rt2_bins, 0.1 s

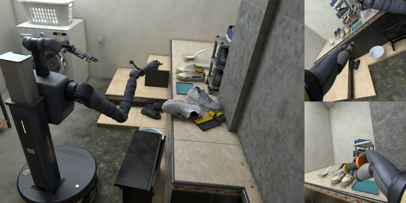R 665 -510 892, 92 -23 -31, 5 -71 70, 11, tips 15 33 124, 23 64 126, 6 54 124, -10 43 56, -22 41 51. L 605 65 817, 6 -19 -98, -32 93 -20, 30, tips 56 -104 74, 27 -144 97, 4 -153 102, -18 -145 97, -40 -123 85. Base. Camera -924 -855 1564, 83 19 -53, 25 -97 6

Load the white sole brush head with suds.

0 128 128 128 128 128 128 255 128 128 128 128 128 128 128 128 128 128 128 128 128 128 128 128 128 128 128 128 128 176 128 128 128 128 128 128 128 128 128 128 128 128 128 128 128 126 128 130
